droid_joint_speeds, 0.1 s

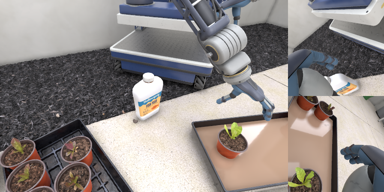R joints -24 81 38 64 -15 18 -49, 629 377 213, 0 0 -100, 4 100 0, 81, tips 13 -24 95, 18 102 96, 3 103 97, -11 103 94. L joints 96 59 72 130 -31 57 -102, 433 269 380, 1 0 -100, 20 98 0, 80, tips 13 7 104, 20 -85 105, 6 -86 106, -9 -34 55. Torso joints 17. Camera 1055 223 545, -72 -28 -64, -36 93 0

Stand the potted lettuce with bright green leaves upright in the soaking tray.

done
